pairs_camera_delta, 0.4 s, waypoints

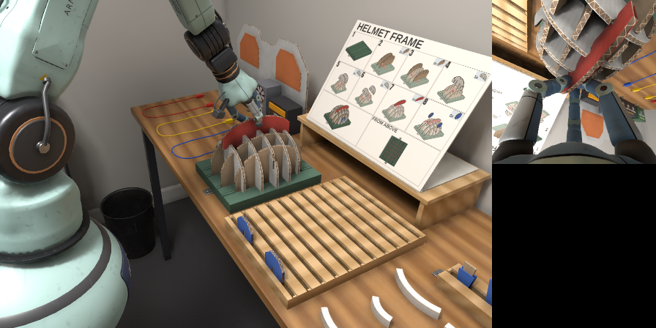R 24 -111 1007, 42 62 67, -49 -46 74, 0, tips 0 -11 146, 4 5 146, -6 4 146. Base. Camera 587, -1 -85 -53

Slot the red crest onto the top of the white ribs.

position x=+0 y=+9 z=+5 rotation rx=-0.4 ry=+0.1 rz=-0.1 grip=+32 thumb thumb_x=+0 thumb_y=+26 thumb_z=-18 index index_x=-30 index_y=-19 index_z=-29 middle middle_x=+29 middle_y=-18 middle_z=-28 | base forward=+0 left=+0 turn_left=+0.0
